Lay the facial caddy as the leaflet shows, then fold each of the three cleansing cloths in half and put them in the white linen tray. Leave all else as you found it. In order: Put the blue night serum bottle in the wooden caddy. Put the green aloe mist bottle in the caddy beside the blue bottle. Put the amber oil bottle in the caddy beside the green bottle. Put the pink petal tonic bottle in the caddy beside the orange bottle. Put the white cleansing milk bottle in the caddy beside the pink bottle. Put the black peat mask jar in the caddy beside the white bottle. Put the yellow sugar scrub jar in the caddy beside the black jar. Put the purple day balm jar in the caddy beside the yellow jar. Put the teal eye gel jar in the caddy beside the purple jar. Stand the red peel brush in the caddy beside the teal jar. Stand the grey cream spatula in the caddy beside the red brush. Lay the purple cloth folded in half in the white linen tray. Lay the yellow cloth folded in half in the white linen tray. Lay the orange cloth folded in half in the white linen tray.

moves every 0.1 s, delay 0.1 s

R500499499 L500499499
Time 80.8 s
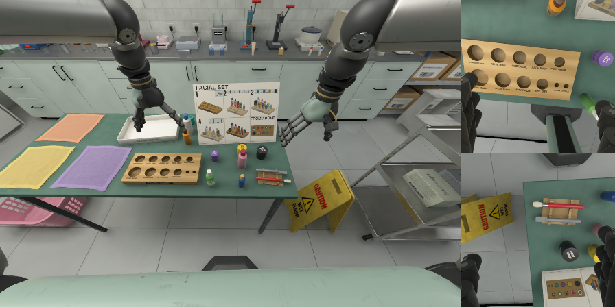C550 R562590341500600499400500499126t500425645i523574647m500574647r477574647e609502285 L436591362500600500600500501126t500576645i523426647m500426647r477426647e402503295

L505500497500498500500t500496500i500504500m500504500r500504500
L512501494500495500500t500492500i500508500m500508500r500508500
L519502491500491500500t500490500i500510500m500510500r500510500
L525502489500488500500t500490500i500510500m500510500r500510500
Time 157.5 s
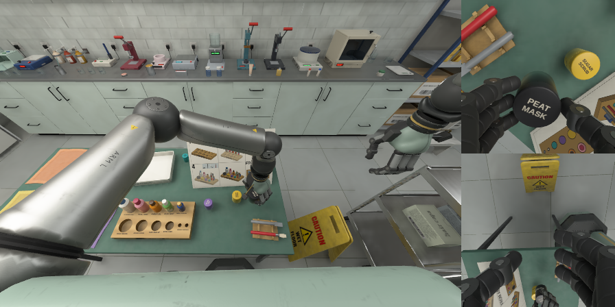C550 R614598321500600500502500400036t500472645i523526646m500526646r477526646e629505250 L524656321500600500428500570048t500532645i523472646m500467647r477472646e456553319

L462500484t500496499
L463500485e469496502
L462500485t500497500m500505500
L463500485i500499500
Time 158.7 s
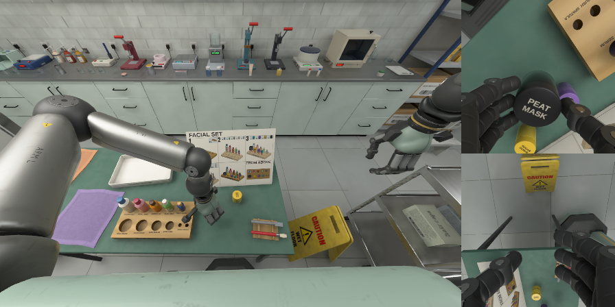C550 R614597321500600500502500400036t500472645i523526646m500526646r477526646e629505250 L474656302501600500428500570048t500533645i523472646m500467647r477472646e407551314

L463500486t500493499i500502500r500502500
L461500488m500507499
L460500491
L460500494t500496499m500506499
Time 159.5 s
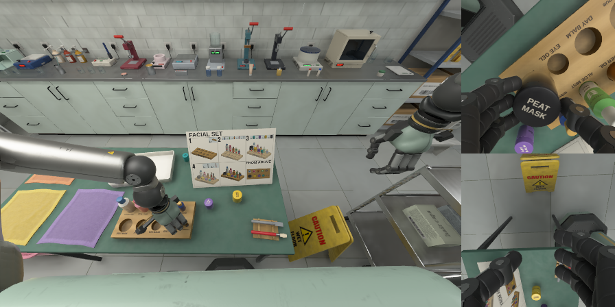C550 R614597321500600500502500400036t500472645i523526646m500526646r477526646e629505250 L442657297501600500428500570048t500532645i523473646m500467647r477473646e377550294

L460501497m500504499
L459501497
L460501498
L460501497t500497499m500505499
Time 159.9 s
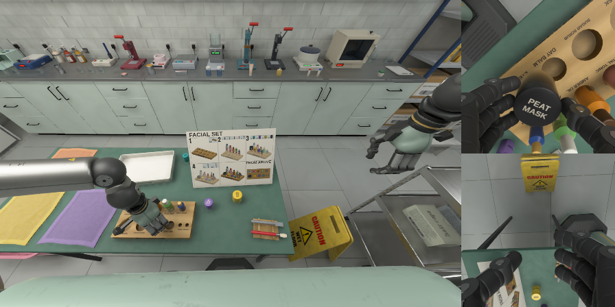C550 R614597321500600500502500400036t500472645i523526646m500526646r477526646e630505250 L423657296501600500428500570048t500533645i523472646m500467647r477472646e360552269

L461501497t500496499
L461500498r500501500
L461500499
L462501500
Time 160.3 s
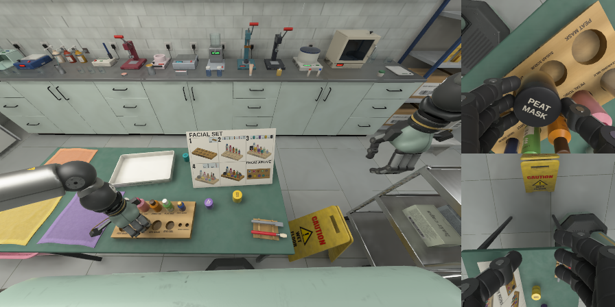C550 R614597321500600500502500400036t500472645i523526646m500526646r477526646e630505250 L407658296501600500428500570048t500533645i523472646m500467647r477472646e355553255

L463501501
L467503502
L472506503
L482510502
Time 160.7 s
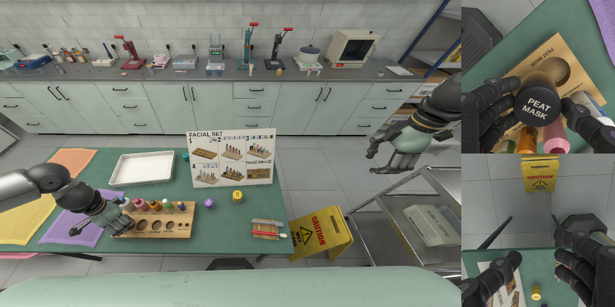C550 R614597321500600500502500400036t500472645i523526646m500526646r477526646e630505250 L390659297501600500428500570048t500532645i523472646m500467647r477473646e353555242

L491511501
L497507499t500497499m500504500r500499500
hold
hold
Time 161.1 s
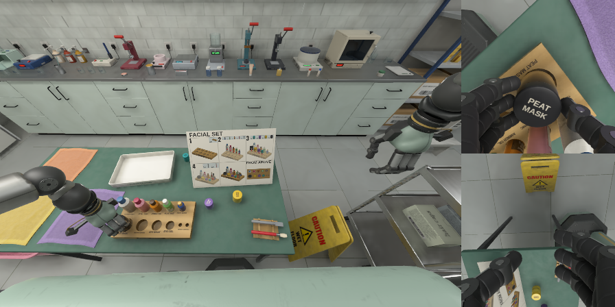C550 R614597321500600500502500400036t500472645i523526646m500526646r477526646e630505250 L386663298500600500428500570048t500532645i523472646m500467647r477473646e353555242

Lm500506499
Lt500496500i500501500r500501500
hold
L501499500
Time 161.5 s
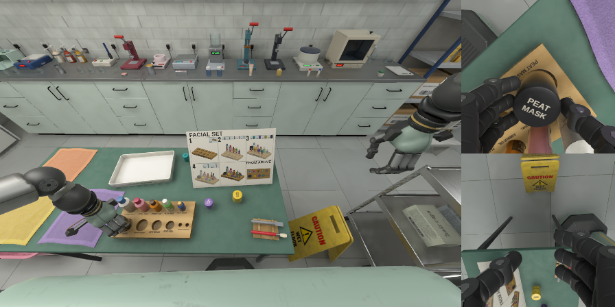C550 R614597321500600500502500400036t500472645i523526646m500526646r477526646e630505250 L386663298500600500428500570048t500532645i523472646m500467647r477472646e353555242

L502499500t500496499
Lt500497499m500505499
Lt500498499i500499500r500499500
Lm500504499
